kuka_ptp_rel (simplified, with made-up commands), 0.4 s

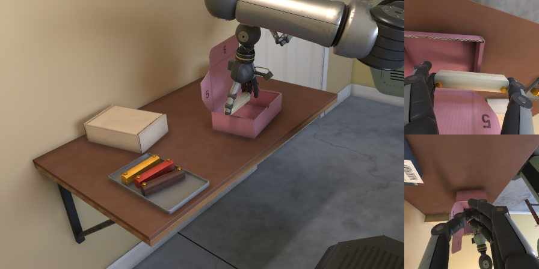R joints 110 49 -117 73 -70 49 -68, 597 -292 213, -6 57 -82, -99 -12 -1, 0, tips 0 -8 145, 23 2 146, 0 6 147, -23 2 146. L joints 107 22 -112 103 -71 2 86, 541 90 121, 16 3 -99, -9 100 1, 126, tips 0 77 144, 23 -80 144, 0 -72 145, -23 -80 145. Torso joints 657. Base. Camera -146 1100 695, 57 -66 -49, -79 -61 -8

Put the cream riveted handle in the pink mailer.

R: PTP_REL {A1 0.04, A2 0.02, A3 0.07, A4 0.13, A5 -0.02, A6 -0.09, A7 0.12}
R: GRIP(0.1)
L: PTP_REL {A1 -1.78, A2 -12.57, A3 0.53, A4 -10.42, A5 0.42, A6 0.36, A7 3.57}
L: GRIP(116.1)
